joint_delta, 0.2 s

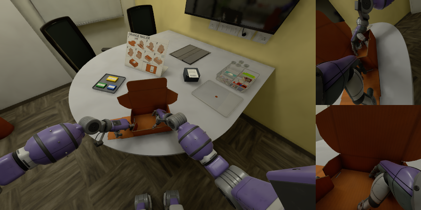R joints 27 13 -28 92 20 -45 38, 475 -15 766, 1 51 -86, 100 -3 0, 52, tips 16 1 124, 15 92 125, 6 43 74, -10 40 66. L joints 48 51 -63 96 74 -36 -36, 411 152 765, 3 -3 -100, -43 90 -4, 28, tips 16 -17 107, 16 -77 108, 6 -44 75, -10 -40 66. Torso joints 479. Base. Head -6 52. Camera 135 -8 1362, 61 -6 -79, -11 -99 0

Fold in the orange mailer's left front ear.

R497498498482494520494485t493518500i500495501r500500500 L532464486465569453377499t500500500i500500500m500500500r500500500 B500500500 E500500
